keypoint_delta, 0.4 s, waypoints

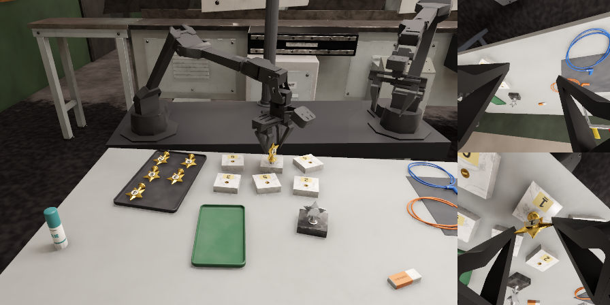R 125 452 838, 0 100 -1, 74 0 67, 50. L 460 367 907, -21 93 -30, 82 0 -57, 66. Camera 526, 0 49 87, 100 0 0

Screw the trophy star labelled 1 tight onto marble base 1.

R499500499491501551507500450 L500500500500500500500500500
